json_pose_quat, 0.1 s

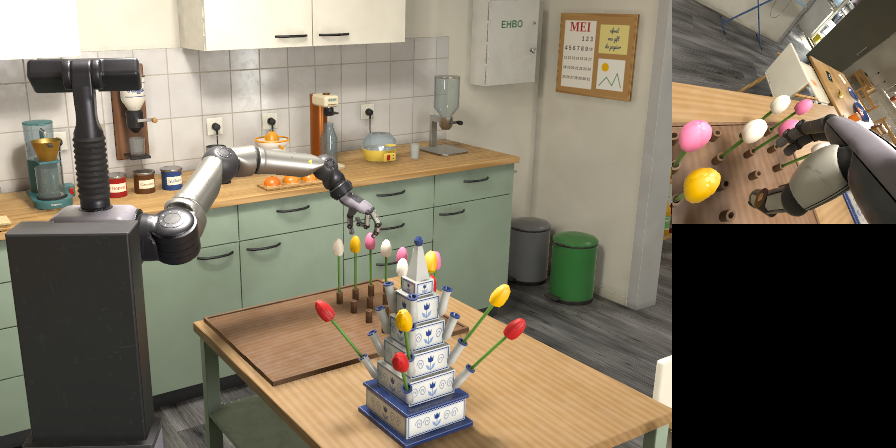R 444 -589 223, 8 -4 -100, -40 -92 0, 50, tips 13 8 105, 20 70 105, 5 71 105, -8 34 55. Base. Camera -1532 -477 833, 96 -2 -28, -2 -100 -1
{"arm": {"position": [0.444, -0.589, 0.223], "rotation": [0.010, 0.978, -0.204, 0.042], "gripper": 0.050, "thumb": [0.013, 0.008, 0.105], "index": [0.020, 0.070, 0.105], "middle": [0.005, 0.071, 0.105], "ring": [-0.008, 0.034, 0.055]}, "base": [0.000, 0.000, 0.000]}

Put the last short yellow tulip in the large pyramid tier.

{"arm": {"position": [0.486, -0.575, 0.209], "rotation": [0.010, 0.981, -0.188, 0.051]}}
